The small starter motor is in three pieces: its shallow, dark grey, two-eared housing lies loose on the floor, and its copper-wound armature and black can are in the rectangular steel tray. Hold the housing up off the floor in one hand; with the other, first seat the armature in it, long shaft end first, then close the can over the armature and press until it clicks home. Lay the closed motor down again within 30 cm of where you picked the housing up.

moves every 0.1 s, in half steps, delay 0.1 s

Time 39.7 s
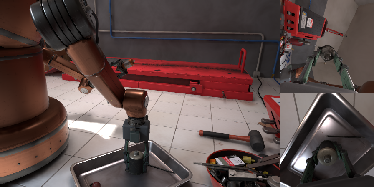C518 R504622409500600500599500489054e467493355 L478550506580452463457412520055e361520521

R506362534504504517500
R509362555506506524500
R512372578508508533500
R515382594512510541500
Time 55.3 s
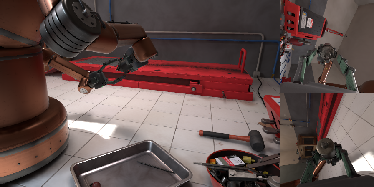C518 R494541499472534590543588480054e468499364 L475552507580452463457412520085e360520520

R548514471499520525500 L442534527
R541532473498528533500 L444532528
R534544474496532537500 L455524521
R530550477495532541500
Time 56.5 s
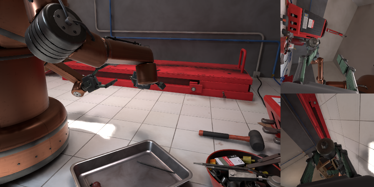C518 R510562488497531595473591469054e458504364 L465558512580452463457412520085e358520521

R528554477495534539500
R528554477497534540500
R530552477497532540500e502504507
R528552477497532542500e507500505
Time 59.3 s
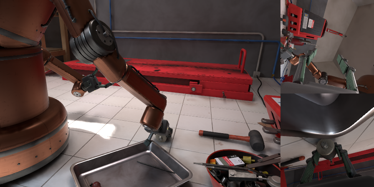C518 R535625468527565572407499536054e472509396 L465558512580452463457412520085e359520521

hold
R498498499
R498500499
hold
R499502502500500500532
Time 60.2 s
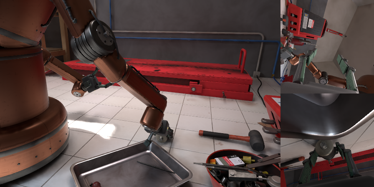C518 R535626468527565571406499535079e472510397 L465558512580452463457412520085e359520521

hold
R500498496
R496484483
R492470467
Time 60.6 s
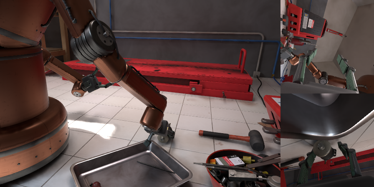C518 R535626468527565571407499536086e472510396 L465558512580452463457412520085e359520521

R483454450
R479440443
R478424446
R481406454
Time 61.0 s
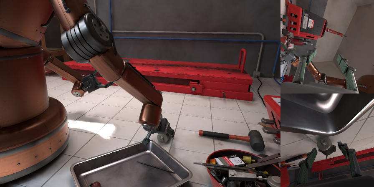C518 R533618460527565571407500536086e472504377 L465558512580452463457412520085e359520521

R483390466503498499500
R483382472
R485392479502498501500
R489412483
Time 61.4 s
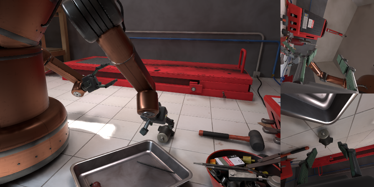C518 R530600454527564571407500535086e485486362 L465558512580452463457412520085e359520521

R494444489
R496470494
hold
hold
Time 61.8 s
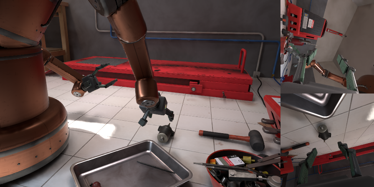C518 R529594453527565572406500535086e490477359 L465558512580452463457412520085e359520521

hold
hold
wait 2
R501500503
hold
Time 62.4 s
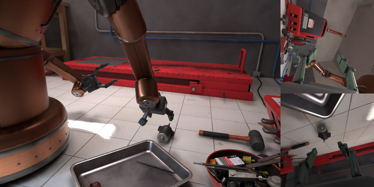C518 R529593453526564572406499535086e490478359 L465558512580452463457412520085e359520521

hold
hold
hold
hold
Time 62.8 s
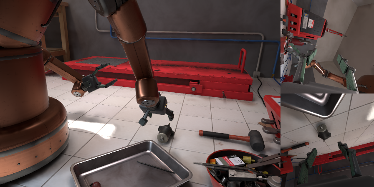C518 R530594453526564572406500535086e490478359 L465558512580452463457412520085e359520521

hold
hold
hold
hold
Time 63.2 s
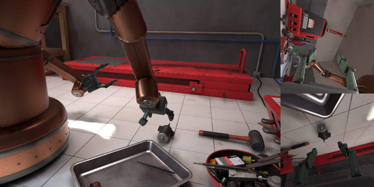C518 R530594453526564572406500535086e490478359 L465558512580452463457412520085e359520521

hold
hold
hold
hold
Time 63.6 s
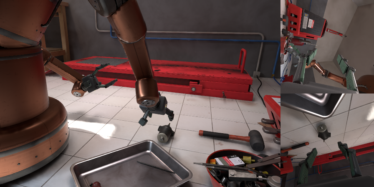C518 R530594453526564572406500535086e490478359 L465558512580452463457412520085e359520521

done
